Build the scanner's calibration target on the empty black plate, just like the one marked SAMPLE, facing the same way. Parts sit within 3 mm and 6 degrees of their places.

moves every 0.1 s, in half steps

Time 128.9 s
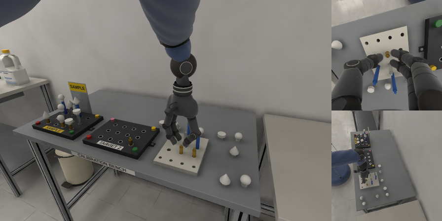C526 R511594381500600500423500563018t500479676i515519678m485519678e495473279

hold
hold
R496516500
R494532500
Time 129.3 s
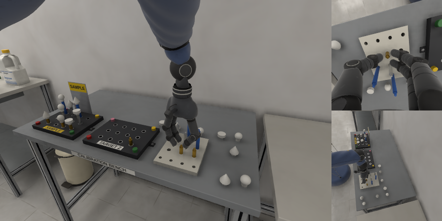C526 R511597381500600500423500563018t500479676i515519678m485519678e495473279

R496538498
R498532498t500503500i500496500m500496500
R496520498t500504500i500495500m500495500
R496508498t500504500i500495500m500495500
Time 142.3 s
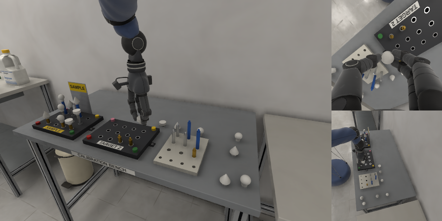C526 R472580396501600501453500588024t500476677i515522678m485522678e490460293

R418544485498508502500
R444548491500506504500
R472542494
R490528498
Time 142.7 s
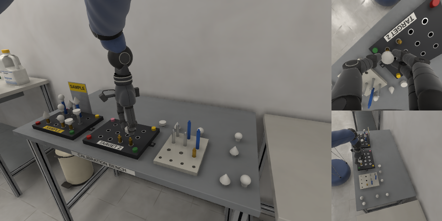C526 R463590395500600500457500590024t500476677i515522678m485522678e491462298

R494516498
R496506500
R496500500
hold
hold
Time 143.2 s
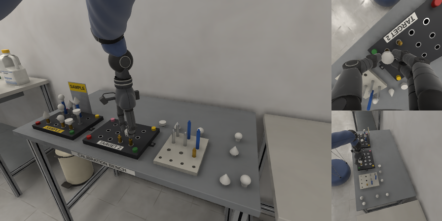C526 R463592395499600500456500590024t500476677i515522678m485522678e492463299

hold
R498500500
R498504500500502498500
R496506498500502496500
R496506498
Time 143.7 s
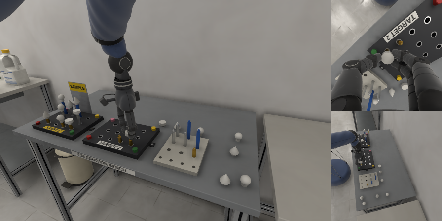C526 R463593395500600500457500590024t500476677i515522678m485522678e492463300

R496506498
R498506498
R498506500
R498504500
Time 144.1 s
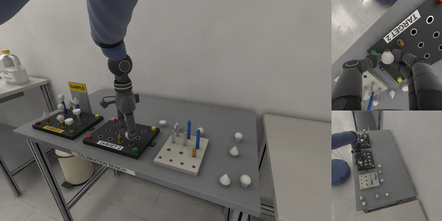C526 R463595395501600500457500590024t500476677i515522678m485522678e492464301

R496504500
R496504498
R496504498
hold
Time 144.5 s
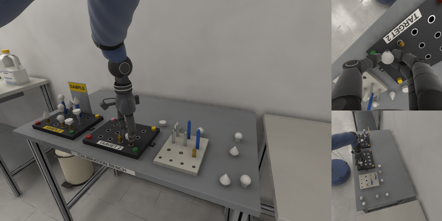C526 R463597395501600500457500590024t500476677i515522678m485522678e493464301

hold
hold
R498498500t500504499i500497499m500497499
Rt500501500i500499500m500499500
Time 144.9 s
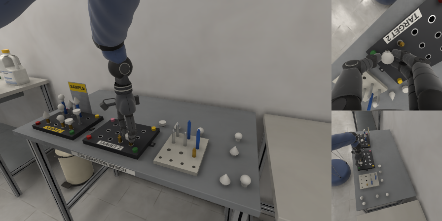C526 R463597395501600500457500590024t500476677i515523678m485522678e493464301

Rt500498500i500502500m500501500
Rt500497500i500503500m500503500
Rt500496500i500504500m500504500
Rt500495500i500506500m500507500
Ri500504500m500505500
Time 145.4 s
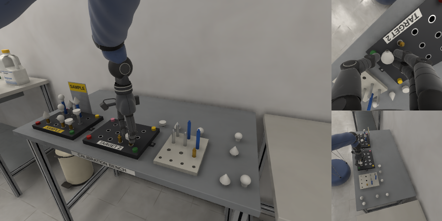C526 R463597395501600500457500590035t500470677i515528678m485528679e493464301

hold
hold
hold
R498488498
R498472498e502504484
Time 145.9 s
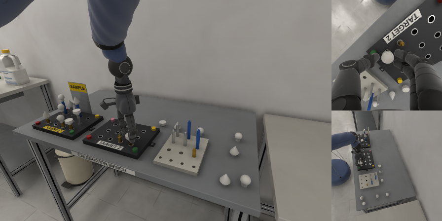C526 R463596395501600500457500590038t500469677i515529678m485530679e493464301

R508456494t500503499i500499500m500498499
R528446484t500506498i500496499m500495498
R552452473t500502500i500499500m500498500
R575468463t500503499i500497499m500497499
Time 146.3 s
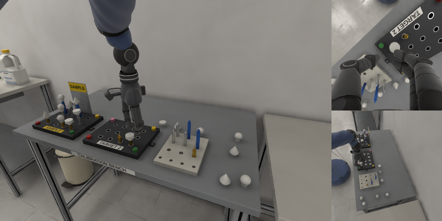C526 R471586390500600501457500590032t500473676i515527678m485527678e492464291

R587486455t500498501i500501501m500502501e501520434
R591494456t500499501i500500501m500500501e495506444
R589498456m500501501e487490454
R589500456i500499500e487488462
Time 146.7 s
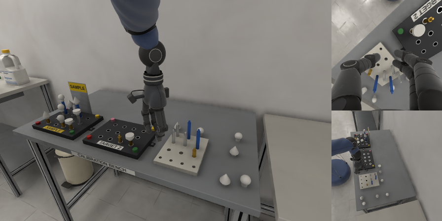C526 R491585381499600501457499590033t500472677i515527679m485527678e491466277

R591502454e493502462
R593502452
R593504452e492498474
R591504454e486478488
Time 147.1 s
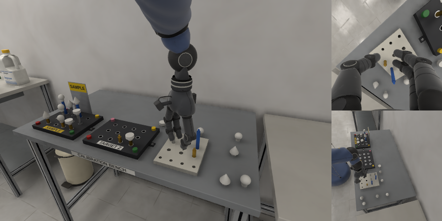C526 R512586370499600501457499590033t500472677i515527678m485527678e490467269

R591500456e490486490
R591502456e498504488
R591504452
R593506452
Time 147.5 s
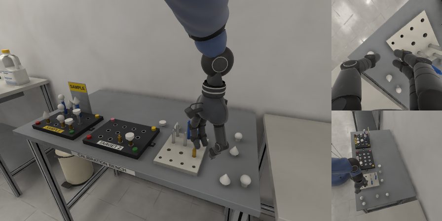C526 R532587360499600500457499590033t500472677i515527678m485527678e488466266

R591506454
R589510454
R583514457
R575520461
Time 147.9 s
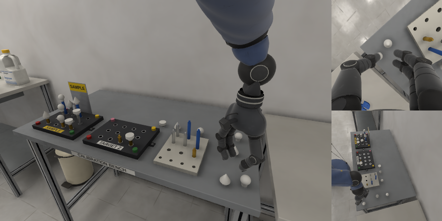C526 R552591351499600500457499590033t500472677i515527678m485527678e489468266

R557524469
R534522481
R514516490
R502510496
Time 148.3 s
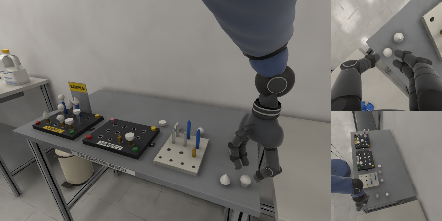C526 R559596347500600500457500590033t500472677i515527678m485527678e491472267

R498504498
R498500498
R498498498500498500500
hold
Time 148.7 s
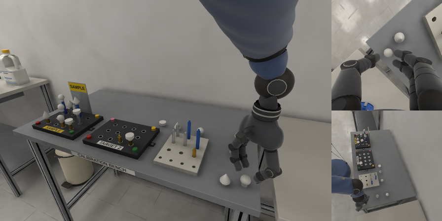C526 R559596347500600500457500590033t500472677i515527678m485527678e492472267

hold
R496514500
R494530500
R494538500
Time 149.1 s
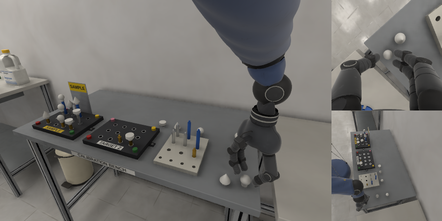C526 R559601347500600500457500590033t500472677i515527678m485527678e493474267

R496532500t500505500i500495500m500495500e512522508
R496520500t500506500i500494500m500494500e508514508
R496508498t500506500i500494500m500494500
R496502498t500506500i500494500m500494500
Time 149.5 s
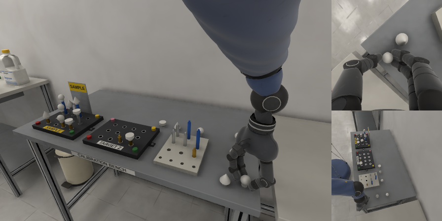C526 R559606347500600500457500590022t500477677i515521678m485522678e494477268

Rt500506500i500494500m500494500
Rt500502499i500498499m500498499
Rt500505497i500497498m500496498
Rt500508496i500495497m500494497
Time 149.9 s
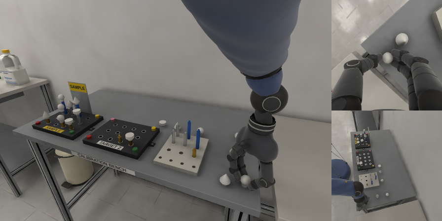C526 R559606347500600500456500590020t500478677i515520678m485521678e494477268

Rt500509497i500494498
hold
hold
R496480500
